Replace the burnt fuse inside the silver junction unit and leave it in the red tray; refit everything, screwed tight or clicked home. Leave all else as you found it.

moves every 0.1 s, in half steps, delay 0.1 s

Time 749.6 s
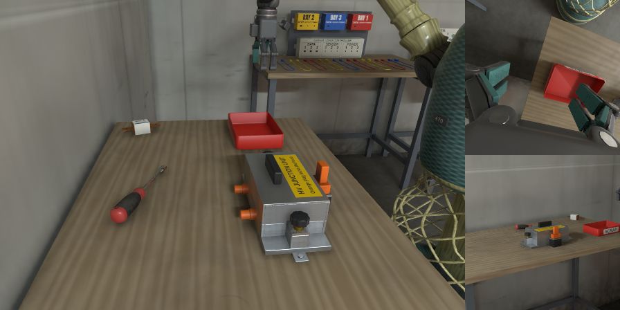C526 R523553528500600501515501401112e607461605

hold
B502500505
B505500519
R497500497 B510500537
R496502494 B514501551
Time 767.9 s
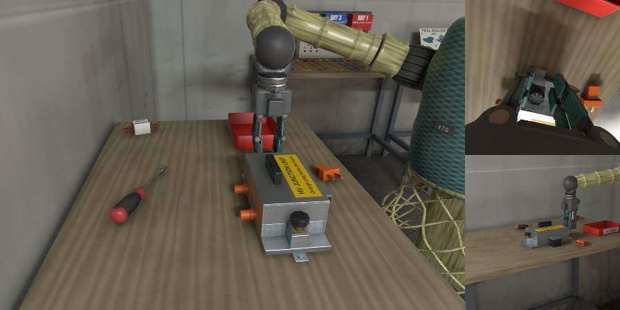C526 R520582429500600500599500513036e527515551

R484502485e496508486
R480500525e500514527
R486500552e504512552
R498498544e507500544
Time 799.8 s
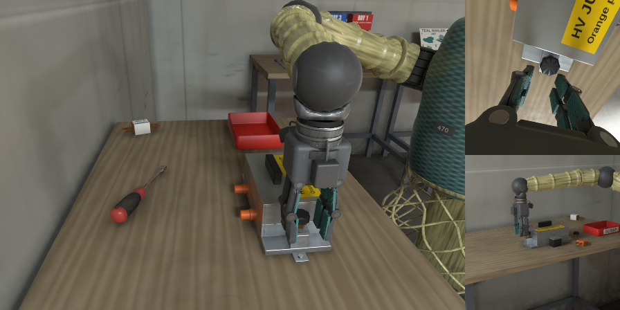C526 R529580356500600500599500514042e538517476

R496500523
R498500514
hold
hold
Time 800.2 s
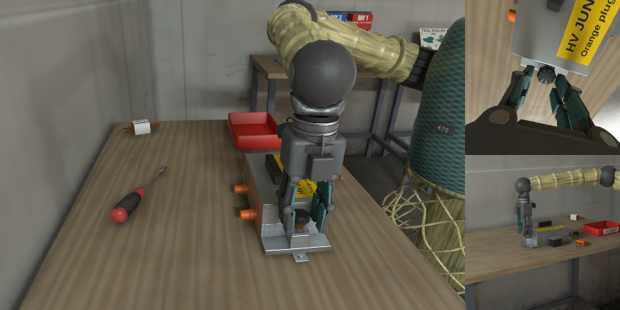C526 R528580359500600500599500514042e536516480

R500500500500500500477
hold
hold
hold
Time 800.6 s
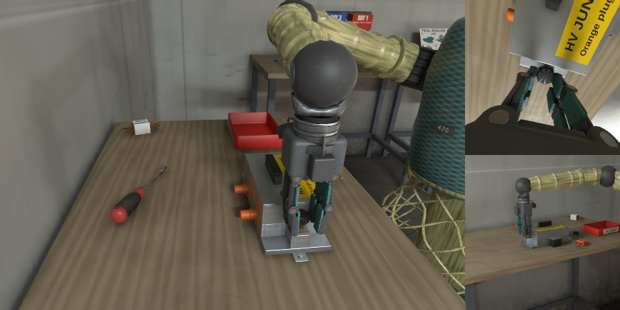C526 R529580359500600500599500514030e536516480

hold
hold
R501498501501470501500
R504498501499444501500e494512500
R503494503499456501500
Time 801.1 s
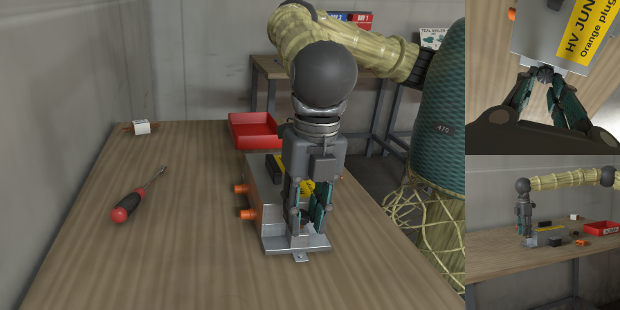C526 R529580359500600500598500522030e536516480

R500490500500482500500
hold
hold
hold
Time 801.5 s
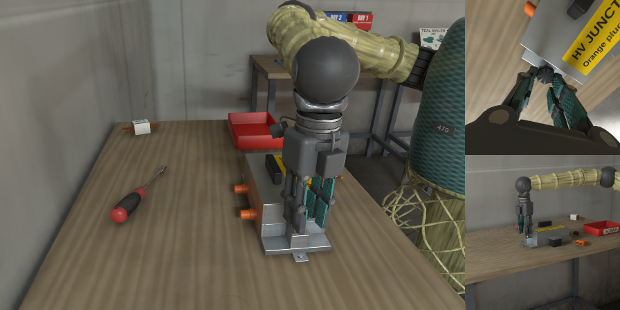C526 R530579360500600500591500541030e535517481

hold
R500476500
R501454496500502500500
R506446473500512500500e520480472
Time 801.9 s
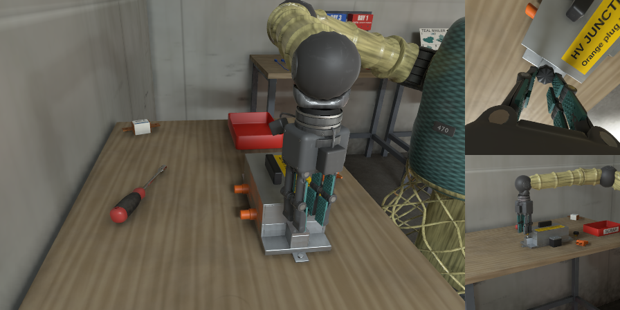C526 R529576359500600500591500540030e536516481

R508460446501522501500e531492445
R512498427501528501500
R512534424499530501500
R510564441499524501500
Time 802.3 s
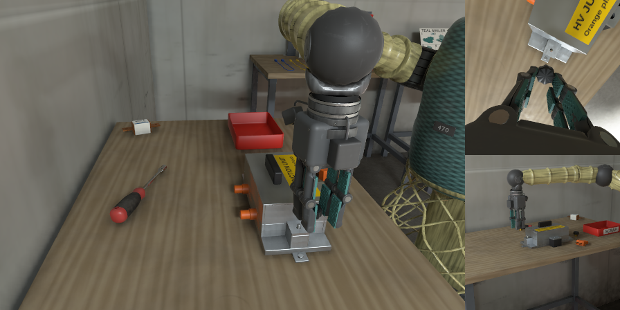C526 R531571348500600501597500525030e542514470

R505582461499516501500e509544463
R503582479499508501500e498548482
R501572490500504500500
R503548497
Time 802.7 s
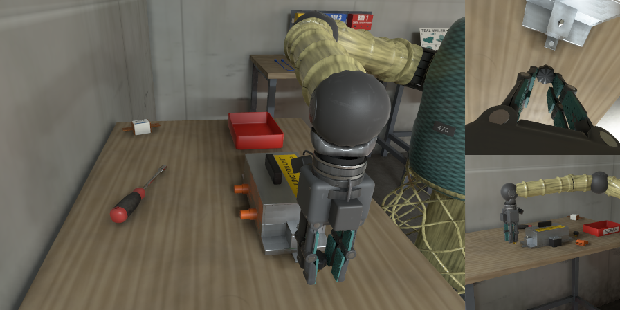C526 R532587340500600500599500514030e545522461

R503530500
hold
hold
R500502500
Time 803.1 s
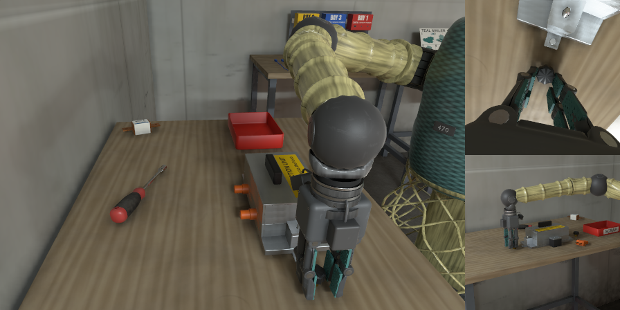C526 R533593340500600500599500514030e545526460

hold
R500502500500500500515
hold
hold
hold
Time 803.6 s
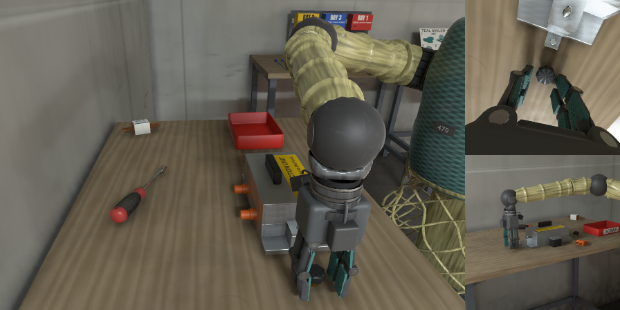C526 R532593340500600500599500514045e545526460

R500496500
R499476501
R499450504e502478510
R497424519e497464524
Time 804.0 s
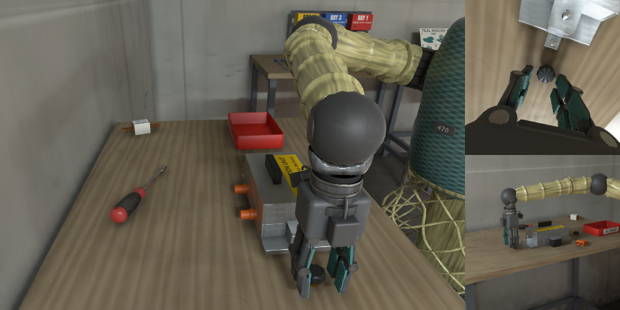C526 R532590340500600500599500514045e545525460

R493416534500500500497e491456537
R487420553500500500500e482454556
R482434570e474458571
R479448583e469464585
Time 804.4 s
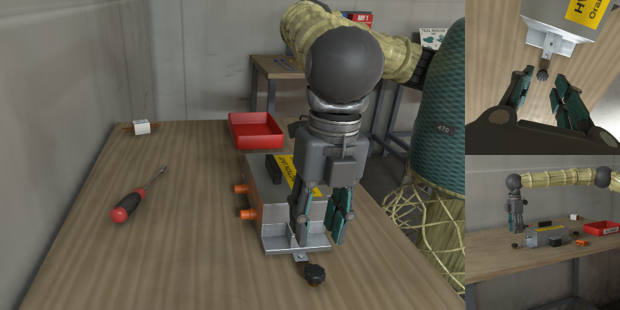C526 R530573349499600500599501514042e543516468

R478462590e467474591
R475474593e468478595
R475484596e471484595
R475490599e472490596
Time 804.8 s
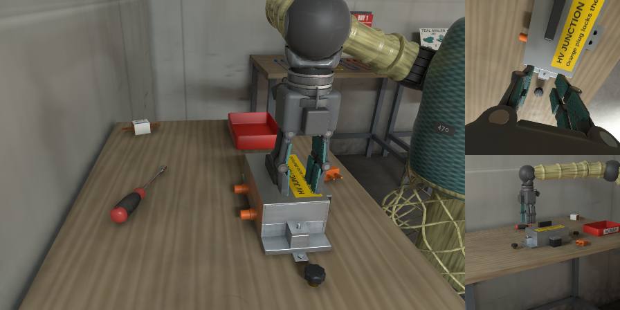C526 R525565368499600500599501514042e536509487

R475498599e475494596
R476516592e478502590
R480536576e480514576
R488546546e485520546
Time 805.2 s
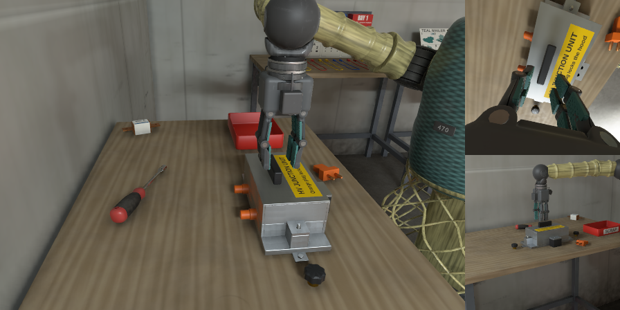C526 R520567389499600500599501514042e530508508

R497546516e491520516
R500528500
hold
hold
